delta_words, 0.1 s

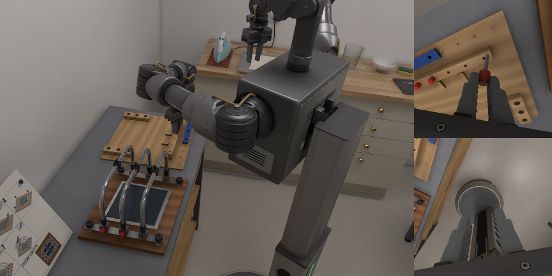R 223 567 1353, 0 100 0, 86 0 52, 32. L -69 878 1280, -11 99 13, -71 1 -70, 13. Base. Camera 1054, 4 58 81, 100 -7 0

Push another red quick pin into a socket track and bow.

R near 1 tipaway 0 L right 5 up 11 near 55 tipnear 6 ccw 18 tipright 8 close 13 B500500500
